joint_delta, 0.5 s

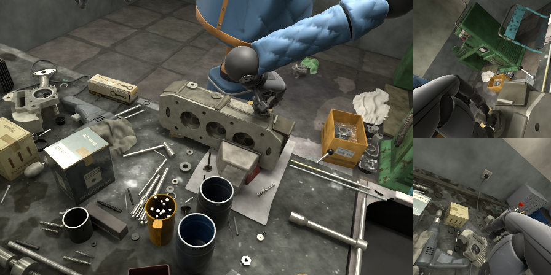R joints 106 0 -105 85 -112 74 -89, 525 79 366, 0 0 -100, 100 0 0, 96, tips 17 -13 122, 29 106 123, 6 107 125, -18 107 121. L joints 71 78 -102 103 -69 96 19, 221 422 180, -15 -28 -95, 99 3 -17, 10, tips 16 -28 123, 25 -66 125, 6 -44 75, -13 -40 67. Torso joints 503. Camera 712 892 647, -42 -61 -68, -87 49 9

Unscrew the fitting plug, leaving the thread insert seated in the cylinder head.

R500499500500500500500500 L520405440680180647287501t500500500i500500500m500500499r500500500
